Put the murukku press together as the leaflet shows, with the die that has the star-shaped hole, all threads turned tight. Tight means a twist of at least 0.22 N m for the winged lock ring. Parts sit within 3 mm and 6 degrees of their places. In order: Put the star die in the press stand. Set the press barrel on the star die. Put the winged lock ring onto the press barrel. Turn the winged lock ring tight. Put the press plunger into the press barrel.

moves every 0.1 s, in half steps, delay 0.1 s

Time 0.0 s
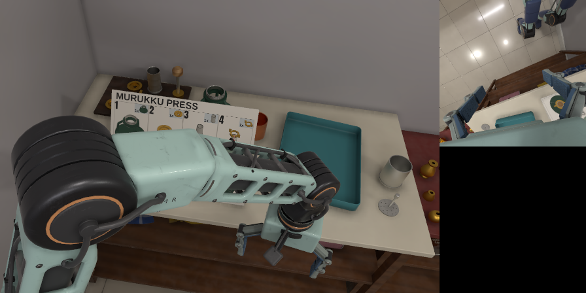C548 R544678336501600500404501528138e474566302

hold
B504501501
B513502505
B526504510
B539507515
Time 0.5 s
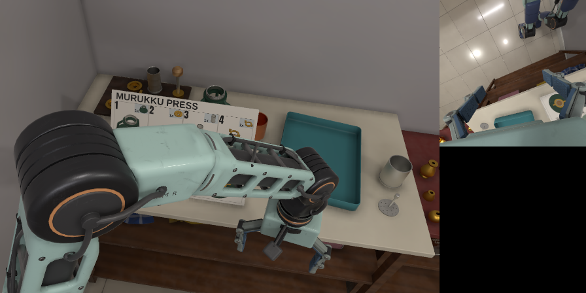C548 R544678340501600500404501527138e475566304

B549509519
B556510522
B561511523
B562511524
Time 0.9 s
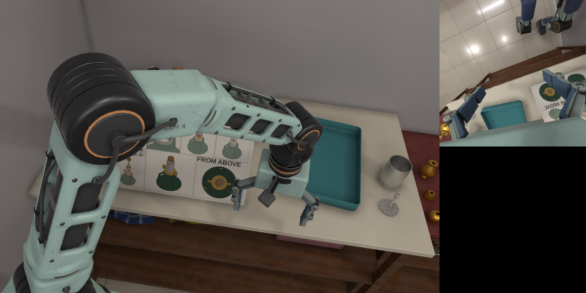C548 R542678369501600500402501521138e475566326

B560511523
B556510522
B549509519
B539507515
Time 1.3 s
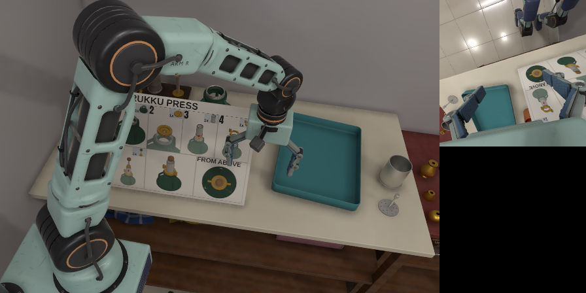C548 R538678401501600500401501515138e474566354

B527504510
B514502506
hold
hold
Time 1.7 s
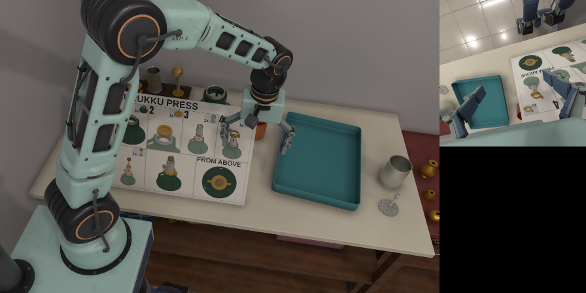C548 R536678415501600499401501512138e473566369

hold
hold
hold
hold
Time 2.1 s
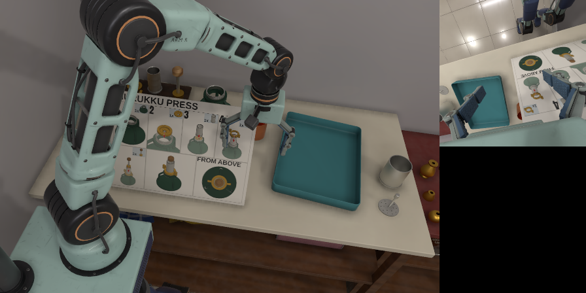C548 R536678414501600500401501512138e473566368

R498484502500500502500
R495464507
R483444519502504502500
R468432534504506499500
